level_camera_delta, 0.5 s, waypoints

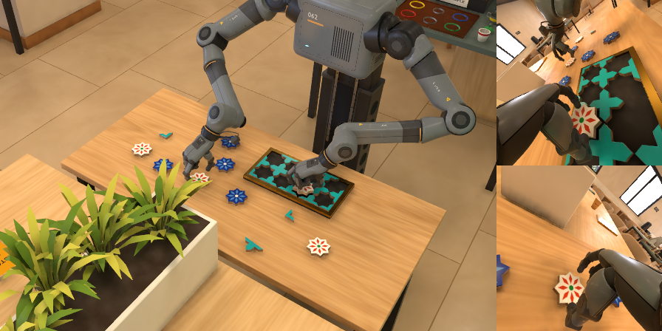R -132 1329 1413, 0 100 1, -82 0 -57, 40, tips 17 8 117, 27 84 118, 6 44 75, -13 41 66. L 218 1322 1354, -1 100 -1, 100 1 -3, 32, tips 16 -13 112, 27 -79 114, 6 -45 64, -13 -42 57. Base. Camera 1364, 2 67 74, 100 -3 0

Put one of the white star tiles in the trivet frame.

R499516499500500500499t500501500i500500500m500500499r500500500 L499504500509501500485t501491498i499509498m500500500r500500500 B500500500
